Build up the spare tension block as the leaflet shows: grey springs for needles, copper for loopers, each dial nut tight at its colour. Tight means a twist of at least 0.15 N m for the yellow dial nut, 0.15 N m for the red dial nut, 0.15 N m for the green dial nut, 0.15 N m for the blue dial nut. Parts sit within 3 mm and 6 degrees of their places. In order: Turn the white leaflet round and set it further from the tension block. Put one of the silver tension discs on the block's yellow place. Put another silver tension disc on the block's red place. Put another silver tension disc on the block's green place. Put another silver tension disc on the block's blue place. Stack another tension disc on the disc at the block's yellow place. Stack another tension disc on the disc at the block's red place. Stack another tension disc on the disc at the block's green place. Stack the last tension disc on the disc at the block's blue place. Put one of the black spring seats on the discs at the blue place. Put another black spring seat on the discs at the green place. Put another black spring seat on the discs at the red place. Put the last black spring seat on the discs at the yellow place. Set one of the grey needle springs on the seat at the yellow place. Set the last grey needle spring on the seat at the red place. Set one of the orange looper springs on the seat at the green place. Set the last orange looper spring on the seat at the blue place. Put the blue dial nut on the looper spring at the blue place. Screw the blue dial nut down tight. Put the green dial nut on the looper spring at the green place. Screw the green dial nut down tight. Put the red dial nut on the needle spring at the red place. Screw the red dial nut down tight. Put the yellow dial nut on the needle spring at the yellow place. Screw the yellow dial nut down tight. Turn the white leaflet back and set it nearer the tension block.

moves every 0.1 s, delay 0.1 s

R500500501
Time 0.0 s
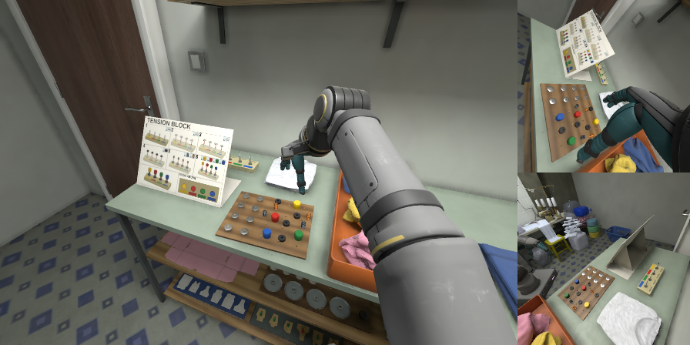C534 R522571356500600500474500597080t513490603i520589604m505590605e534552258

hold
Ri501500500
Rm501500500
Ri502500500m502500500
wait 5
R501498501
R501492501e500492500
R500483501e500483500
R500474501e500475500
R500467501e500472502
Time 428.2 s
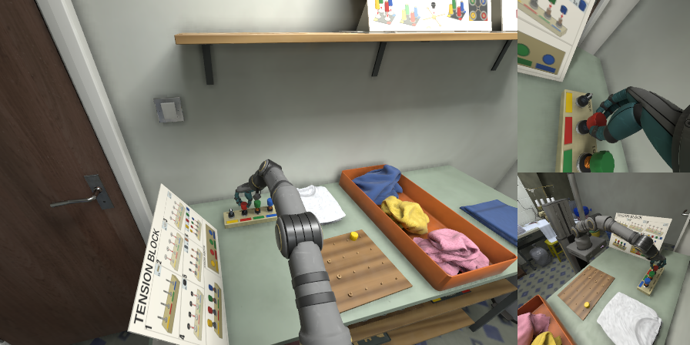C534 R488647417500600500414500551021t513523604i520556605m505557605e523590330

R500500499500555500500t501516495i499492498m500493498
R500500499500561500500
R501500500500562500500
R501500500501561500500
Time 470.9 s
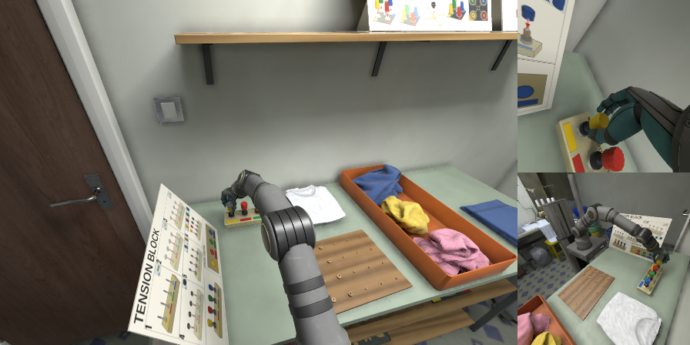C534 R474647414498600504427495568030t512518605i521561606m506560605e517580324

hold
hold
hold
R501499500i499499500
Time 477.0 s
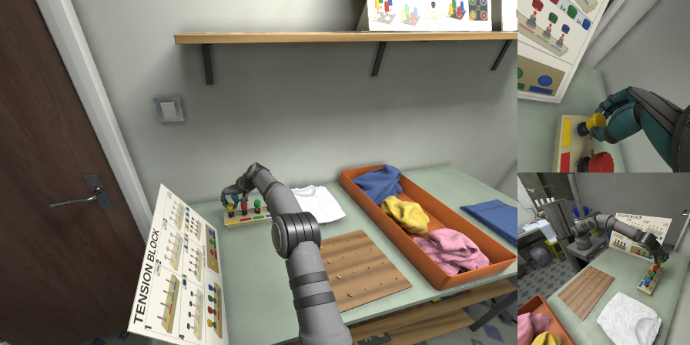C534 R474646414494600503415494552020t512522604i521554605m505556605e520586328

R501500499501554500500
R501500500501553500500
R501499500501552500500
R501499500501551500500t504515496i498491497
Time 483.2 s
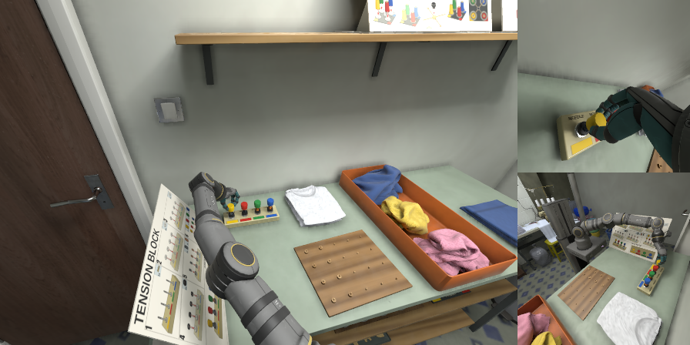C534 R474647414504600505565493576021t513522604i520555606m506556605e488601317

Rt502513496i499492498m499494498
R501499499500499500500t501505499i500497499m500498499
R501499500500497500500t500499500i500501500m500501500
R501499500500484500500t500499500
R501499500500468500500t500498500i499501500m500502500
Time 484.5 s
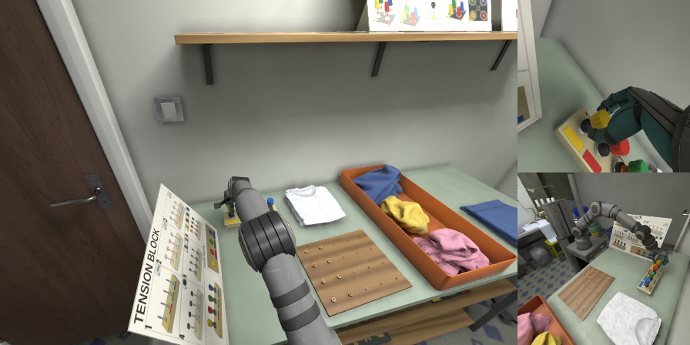C534 R474648413499600504456496590030t513518605i520561606m505560605e508577318

R502493503501443503500
R504496503500463503500
R505498501500482502500t499500500
hold
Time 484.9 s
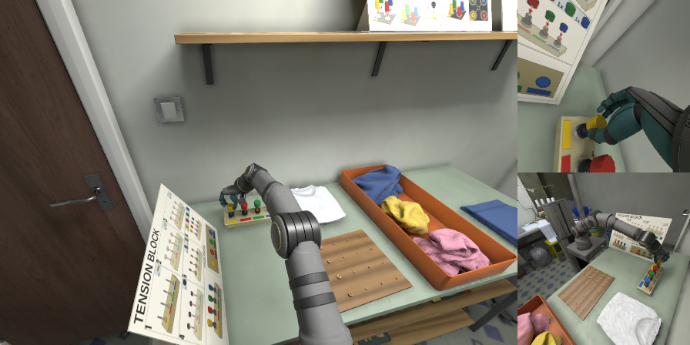C534 R474646414495600504411494545029t514518605i520560605m505560605e521588329

hold
hold
hold
hold
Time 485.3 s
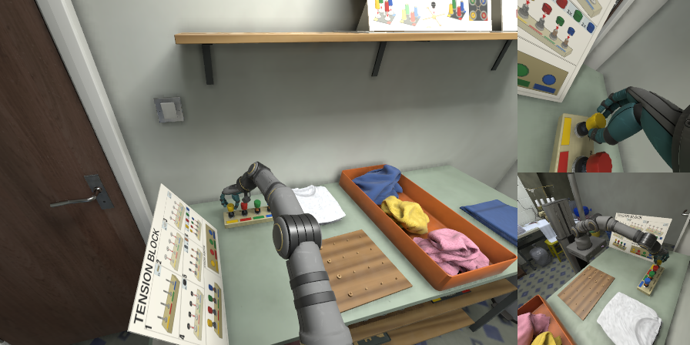C534 R474646414494600503409493540029t513518605i520560605m505560605e522590330

hold
R501500500
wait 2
R500500500500499500500t500506500i500496500m500495500
R500500500500498500500
R500500500500497500500t500506500i500496500m500495500
R500500500500497500500t500500499i500496500m500500499
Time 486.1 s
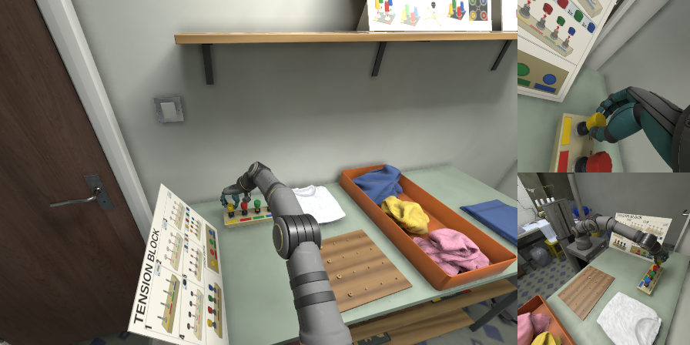C534 R474646414494600503408493539023t513521605i520557605m505557606e522591330

R501500500500497500500t500505499i499499500m500497499
R500500500500500500500t501512497i499497499m500494498
R500500500500516500500t502518495i499494498m500491497
R500500500500534500500i499493498
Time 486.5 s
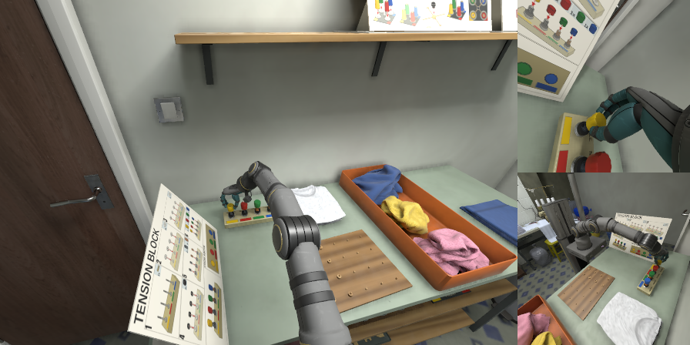C534 R474646414494600503408493538022t513522605i520556605m505556605e522592331

R500500499500548500500
R500500499500553500500t501517495
R500500499500553500500
R500500500500552500500e445488467
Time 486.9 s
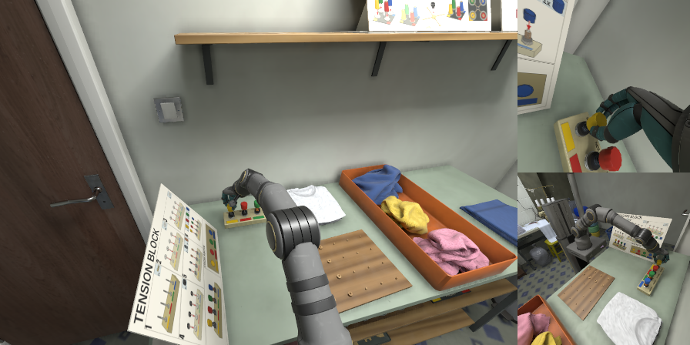C534 R474647414496600505437494578021t512523604i520556605m506556605e518580323

R501500500501551500500
R501500500501551500500
R501499501501551500500
R500499501501552500500
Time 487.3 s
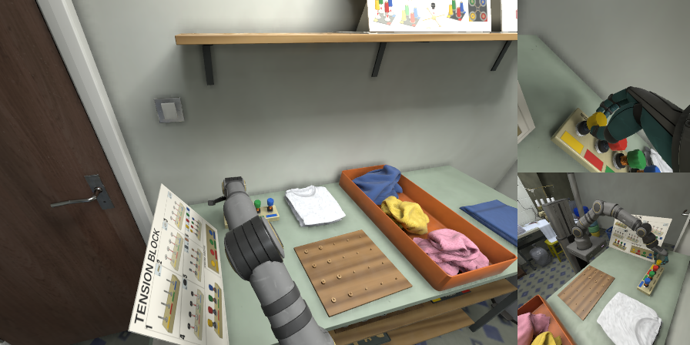C534 R475647414499600505489495599020t512523604i520556605m506557605e500578314

R500498501502553499500
R499498501502552499500
R500498501501548498500
R500499500501533499500
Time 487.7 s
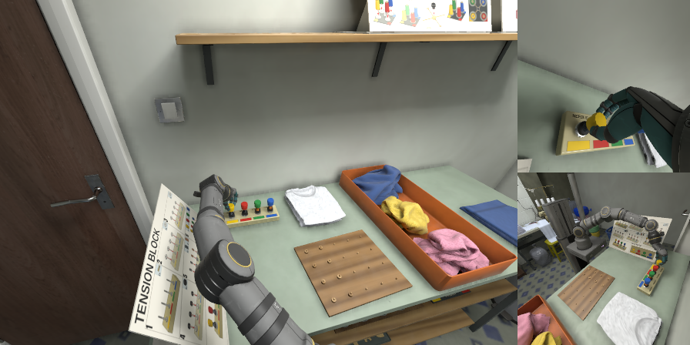C534 R475647414502600505546494589021t512523604i520556605m506556605e486592311

R501499500501518499500
hold
Rt503514496i499495499m499493498
Rt503512497i499496499m499494498
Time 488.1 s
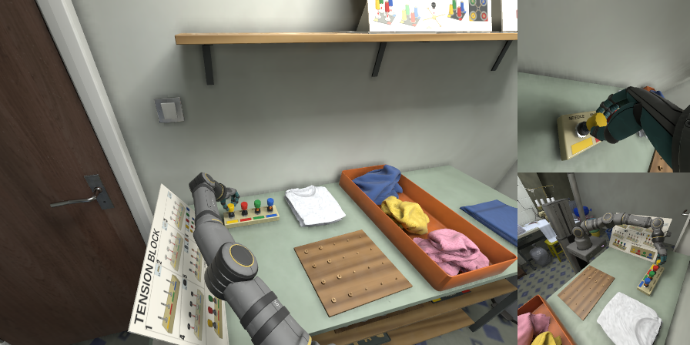C534 R474647414504600505564493577021t512523604i520556605m506556605e488601317

Rt503511497
Rt501505499i500498499m500497499
R501500500500499500500t499500500i500499500m501500500
R501499500500489500500t499499500i500501500m501501500
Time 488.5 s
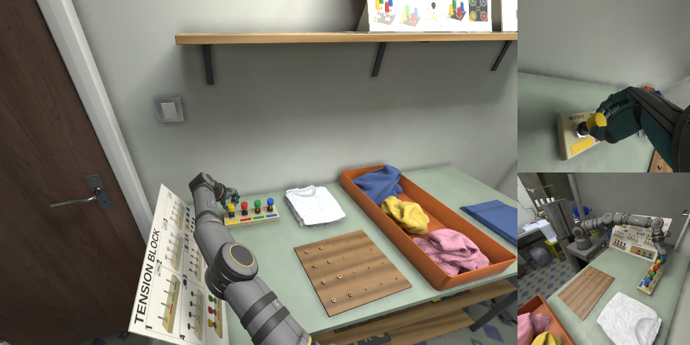C534 R475647414505600506564493576022t513522605i520556605m505556606e488601317

R501499500500473500500t499499500i500502500m500502500
R502499500500458500500t500499500i500503500m500503500
R503501499500447500500t500498500m500503500
R503502498500440500500i500501500
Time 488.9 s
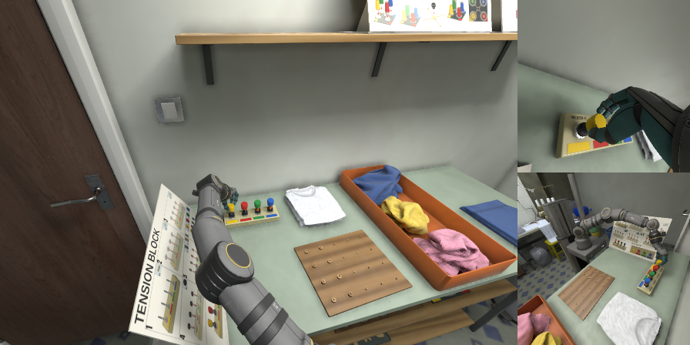C534 R475647415503600506538493592027t512519605i520559605m505559606e486594312

R501502498500437500500t499499499
R500499499500435500500t500500499
R499495501501435501500e573488534
R499492502501435502500e567509537
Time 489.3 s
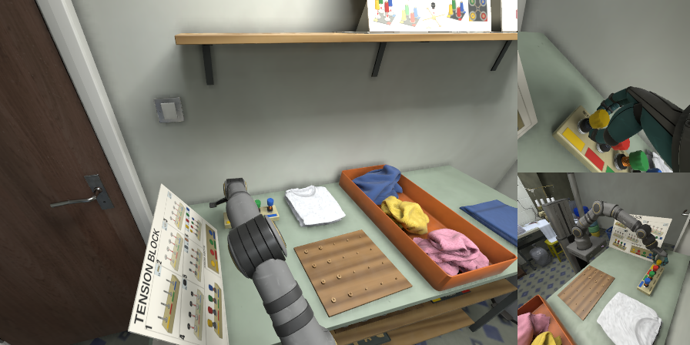C534 R475649414500600504469496595029t512518604i520560605m505561606e501578314

R500492503501434503500e552531538
R502494503501439503500t500500501
R504496502501457503500
R504497501500477503500t501500500
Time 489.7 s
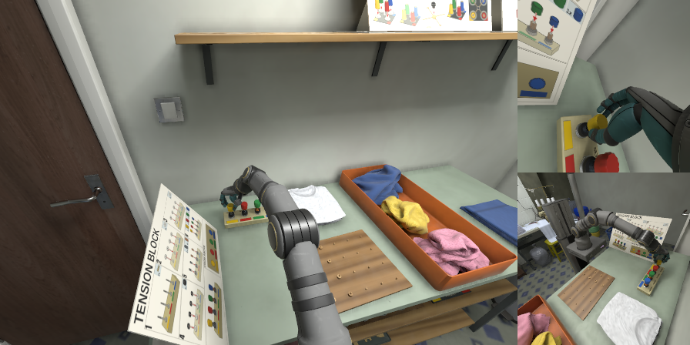C534 R474647414497600504419495558029t512518604i520560605m505561606e519584326

hold
Ri500501500
hold
R501500500500500500500i499500500m500498499
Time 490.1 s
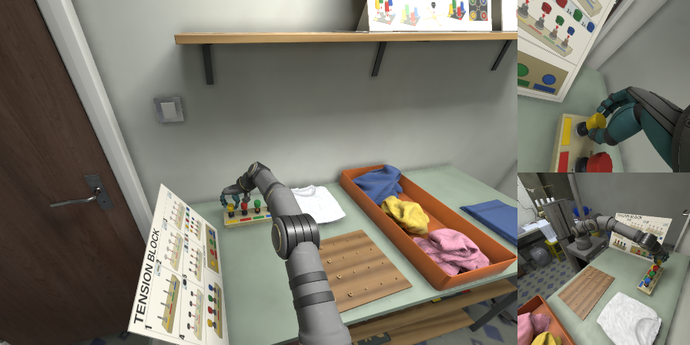C534 R474646414494600503409493540029t513518604i520560605m505561606e521591330

R501500500500499500500t500504500i500496500m500494499
R501500500500498500500m500495500
R501500500500497500500t500504500i500496500m500496500
R501500500500497500500t500499500i500495500m500501500
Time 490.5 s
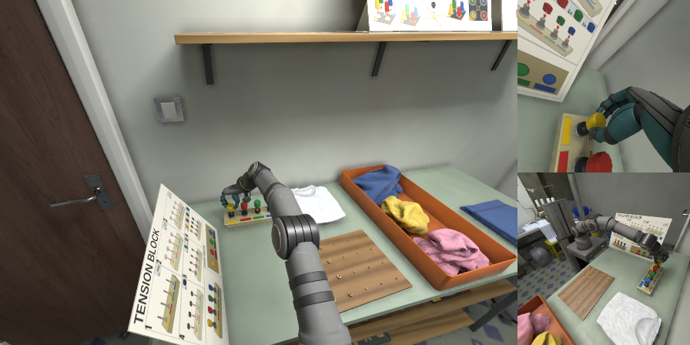C534 R474646414494600503408493539024t513520604i520557605m505557605e521591330

R501500500500497500500t500502500i500499500m500498499
Rt500509498i499497499m500495498
R500500500500508500500t501514496i499494498m500492497
R500499500500526500500t500510497i499495498m500494498
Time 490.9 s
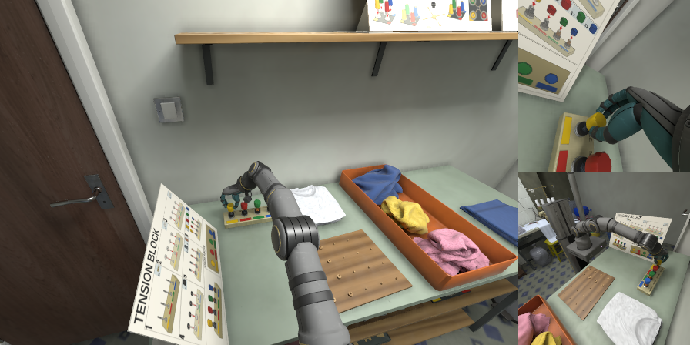C534 R475647414493600503407493537022t513522604i520556605m506556605e521593331

R500499499500542500500t500510498i499495499m499494499
R500499499500551500500
R501500499500553500500t501512497
R501500500500552500500t502513497i499494499m500493498
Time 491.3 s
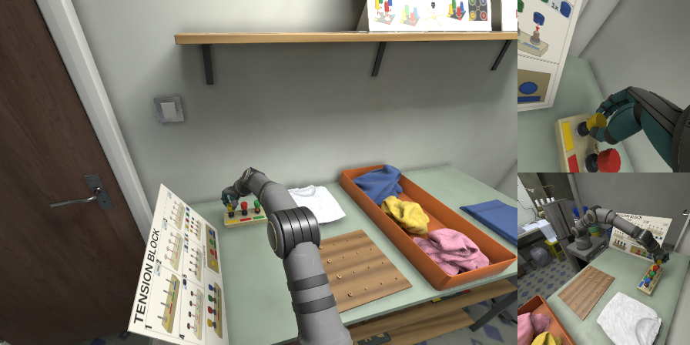C534 R474647414495600504427494568021t512521604i520555605m505556605e518581324

R501500500501551500500t502514496i499493498m500492497
R501500500501550500500t502515496i499492498m500491497
R500500500501551500500
R500499500501552499500
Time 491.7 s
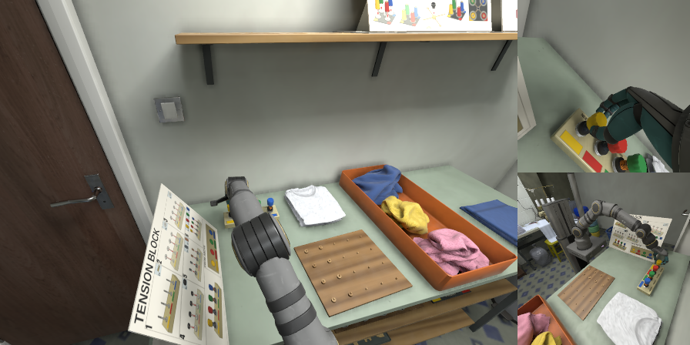C534 R475647414498600506483494598020t513523604i520556605m505556605e503577315

R499498500501552499500t501514496
R499498501501552499500
R499498501501551499500
R500499500501541498500
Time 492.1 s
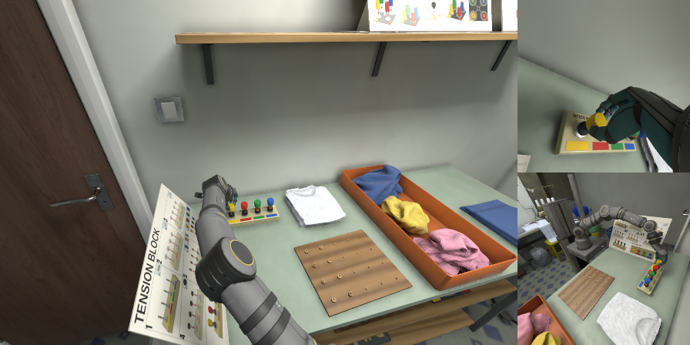C534 R475647415501600506540494591021t513522604i520555605m505555605e487589311

R500499499501525498500
R501499499500511499500
R501499499
Rt501511498i499496499m500495498
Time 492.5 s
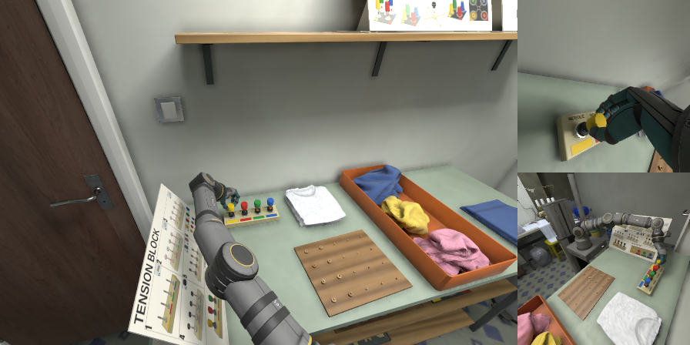C534 R475647414504600506564493576021t512521604i520555605m505555606e488601317

hold
Rt501508498i499497499m500497498
R501499499500499500500t500502500i500499500m500499500
R501499500500495500500t500499500i500499500m500499500
R501499500500481500500t500498500i500501500m500501500
R501500500500466500500t500498500i500501500m500501500
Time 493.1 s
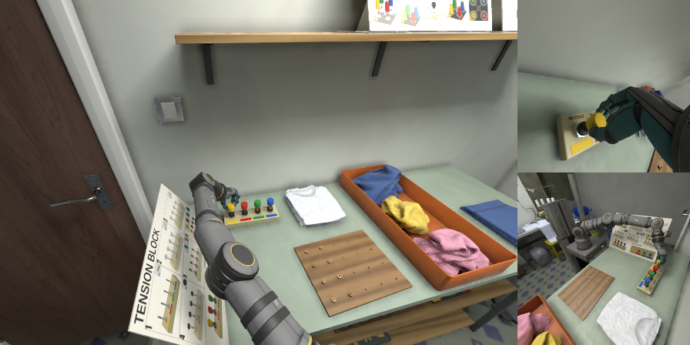C534 R475646414504600505563493577023t513521605i520556606m505556606e488601317

R501500499500453500500t500498500i500503500m500503500
R502501498500444500500t500498500
R502502499500439500500i500503500m500503500
R501501499501437500500t500500499
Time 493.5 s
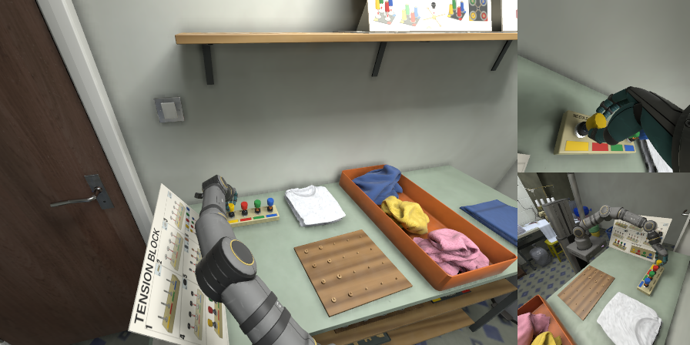C534 R475647415502600505523494597028t513518605i520559606m505559606e488587311

R500497500501436501500t500501500e572475529
R500494501501436501500m500500499
R500492502501435502500
R501493503501435503500
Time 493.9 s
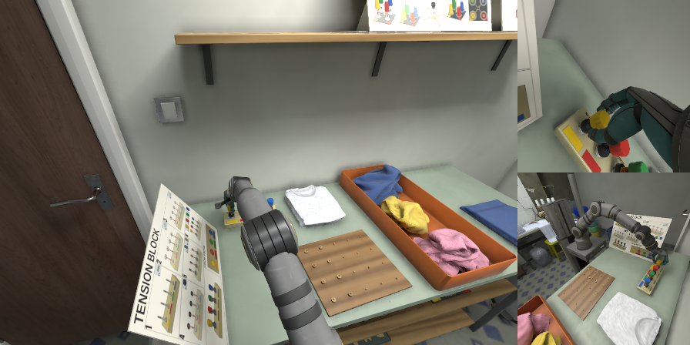C534 R474648414499600504454496589030t513518604i520560606m505560606e509577318

R503494503501448503500
R504497502501468503500
R504498501500486502500
hold
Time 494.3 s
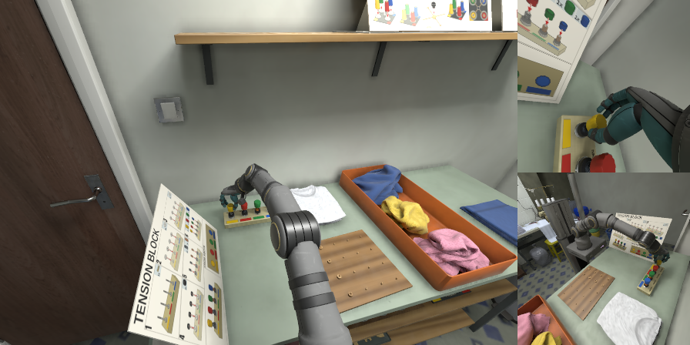C534 R474647414495600504412494546029t513518605i520560606m505560605e521588328

hold
hold
R501500500500499500500t500504500i500495500m500497500
R501500500500498500500t500505500i500493500m500495500
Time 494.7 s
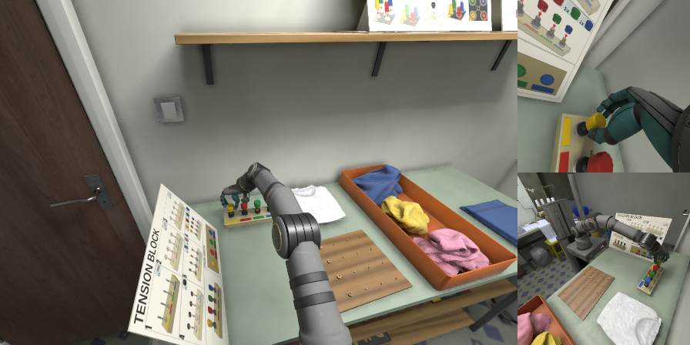C534 R474647414494600503410493543029t513518605i520560606m505560605e521589329

R501500500500497500500t500505500i500493500
R501500500500497500500t500500499i500498499m500495500
R501500500500497500500t500506498i499495498m500498499
R501500500500500500500t501513497i498493498m500496498
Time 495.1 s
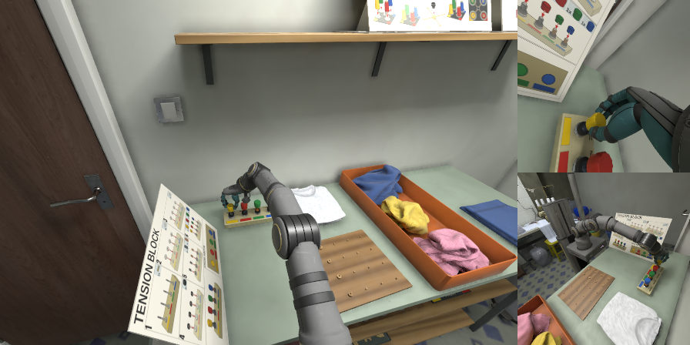C534 R474647414494600503409493540023t513521605i521556606m505556606e521591330

R500499500500517500500t501518495i498490497m500494497
R500499500500536500500
R500499499500549500500
R500500499500553500500m500494498
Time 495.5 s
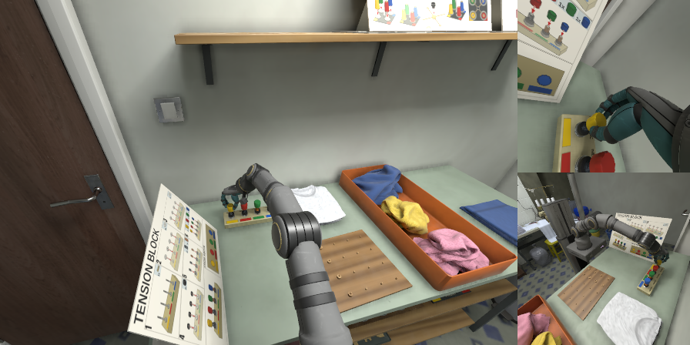C534 R474647414494600503415493553020t513522604i520555605m505556605e520586327

R501500500500552500500
R501500500500550500500
R501500500501549500500
R501500500501549500500
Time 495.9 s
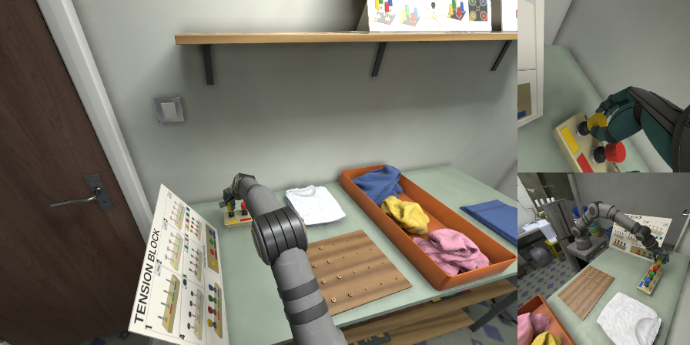C534 R474647414497600505459494591020t512523604i520555605m505556605e509577318

R501499500501550500500
R500498501501551499500
R500498501501553499500
R500498501501554498500
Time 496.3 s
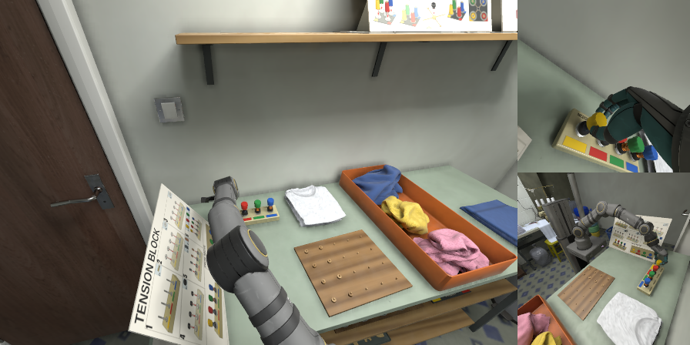C534 R475647414500600506513495599020t513523604i521555605m505556605e491584311

R500499500501544499500
R501499499501527498500
R501499499501512499500t504517496
hold
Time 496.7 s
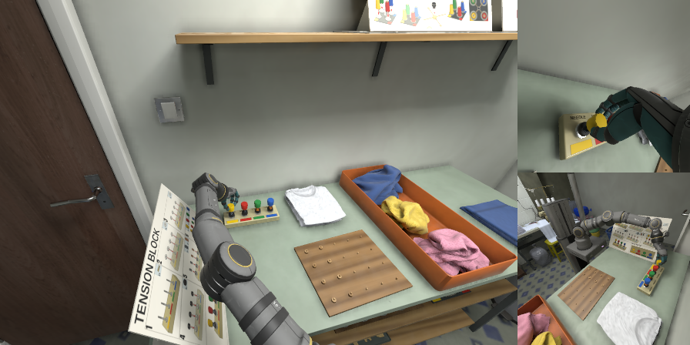C534 R475647414503600505559494580020t511522604i520554605m505556605e487599315

R501499499
hold
Rt503512497i499494498m500495498
Rt501503499i500498499m500499499
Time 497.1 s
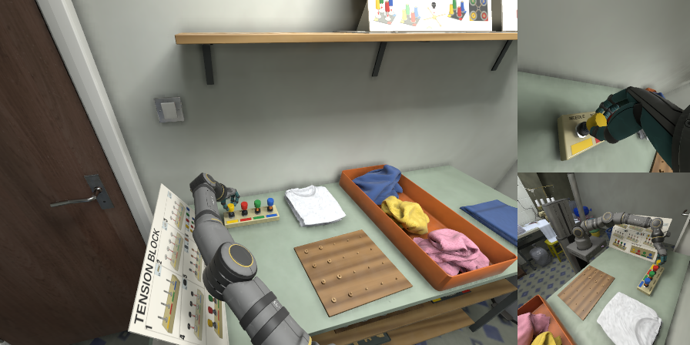C534 R475647414504600506562493578021t512522605i521555605m505556605e487600316

R501499499500495500500t500499500i500501500m500501500
R501499500500478500500t500498500m500501500
R501499500500460500500t500498500i499502500m500502500
R502500499499446500500t500498500i500502500m500502500e513447482
R503502498500439500500t500498500i500503500m500502500
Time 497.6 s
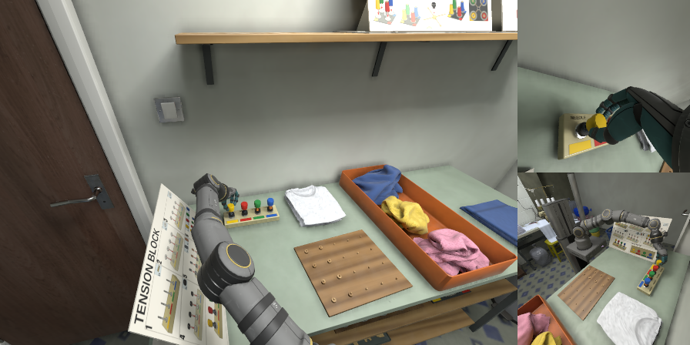C534 R474647415503600506546493589025t512519605i520556605m505558605e486594312

R502502498500435500500
R501499499501434500500i500502500
R500495500502434501500
R499492502502434502500t500501500
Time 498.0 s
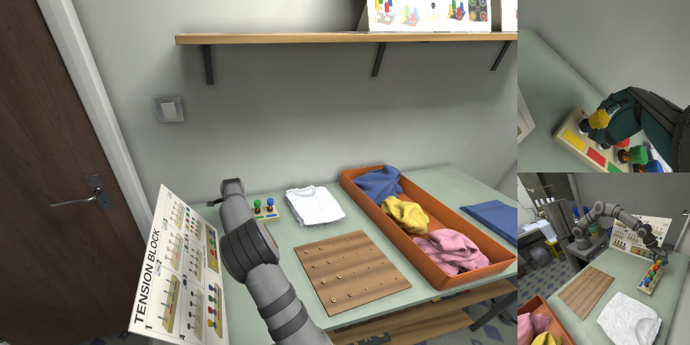C534 R475649414500600504478496597029t512518605i521560605m505560605e501578314

R500491503502436503500
R501493503501439503500
R504495503500452503500
R504498502500470502500
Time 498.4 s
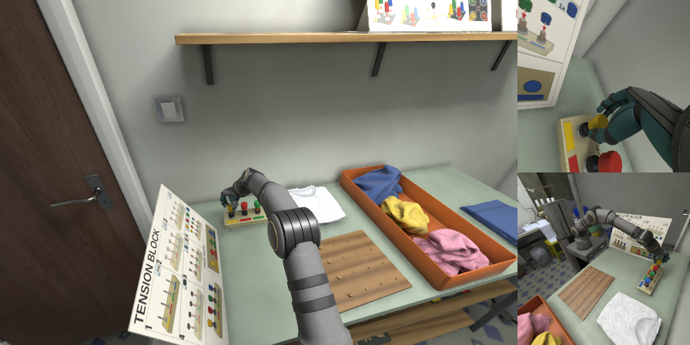C534 R474648414497600504424495565029t512518605i521560605m505560605e520584326

R504499500
hold
hold
hold
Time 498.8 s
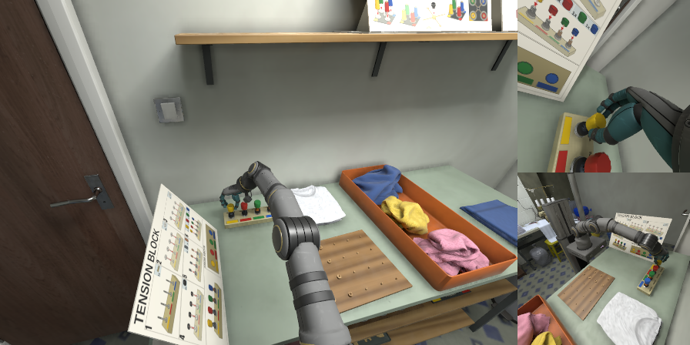C534 R474647414494600503407493535029t512518605i521560605m505560605e522593331

R501500500500499500500t500504500i499497500m500498500
R501500500500498500500t500506500i499495500m500495500
R501500500500497500500t500506500i500495500
Rt500501500m500501500
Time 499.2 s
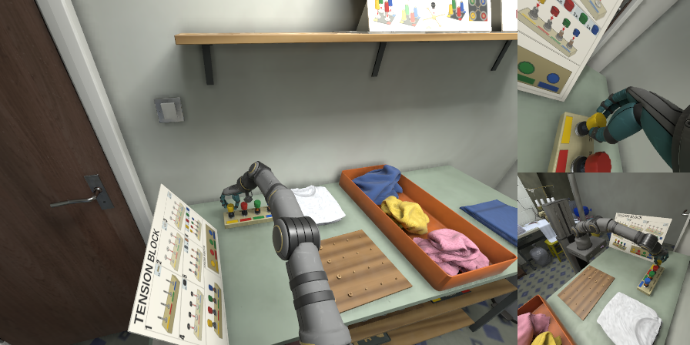C534 R475647414494600503406493534024t512521605i520558605m505558605e522594331

R500499500500497500500t501510497i499496498m500496498
R500500500500500500500t502519493i498491497m500491496
R499499501500512500500t502519494
R499499500500527500500t501517495m500492498
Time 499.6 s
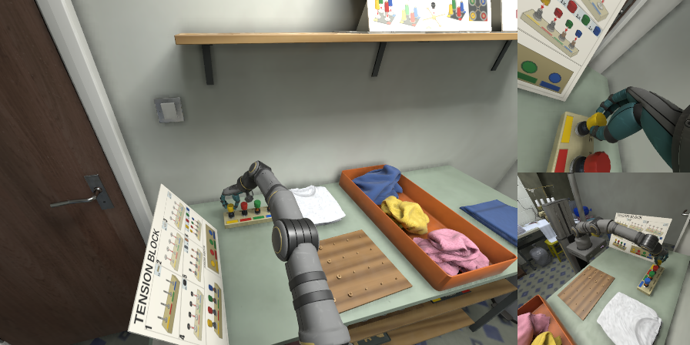C534 R475647414494600502405493532021t513523604i520556605m505557605e522596332

R500499500500539500500t502520493i499491497m499492497e491451474
R500499500500547500500t502523492i499490497m499491497
R501500500500551500500t504526490i499489497m499490496
R501500500500552500500
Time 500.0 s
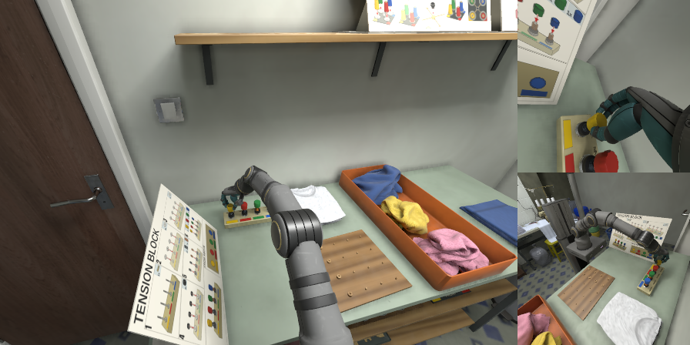C534 R474647414495600504418494557020t511523604i520555605m505556605e519583325

R501500500501551501500i498490497
R501499501501549501500t506524491m500489496
R501499501501548500500
R501499501501549500500
